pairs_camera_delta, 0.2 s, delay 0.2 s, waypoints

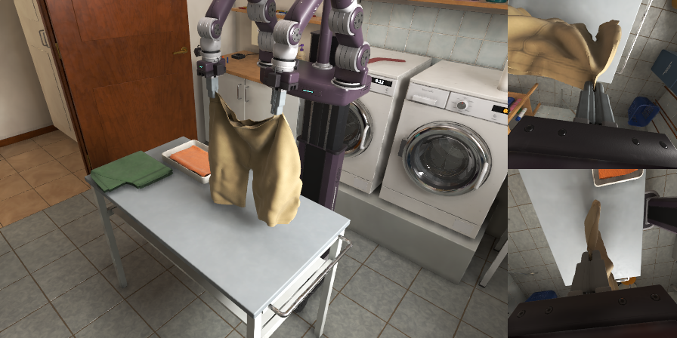R -149 -273 1244, -2 85 53, 66 -39 64, 3. L 71 -182 1058, -10 89 44, 75 36 -55, 3. Base. Camera 1727, 2 -84 -54

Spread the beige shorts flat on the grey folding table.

R: position x=+0 y=-1 z=+0 rotation rx=+0.1 ry=+0.2 rz=+0.0 grip=-3 | L: position x=+0 y=+0 z=+0 rotation rx=-0.5 ry=-0.3 rz=+0.4 grip=+2 | base forward=+0 left=+0 turn_left=+0.0
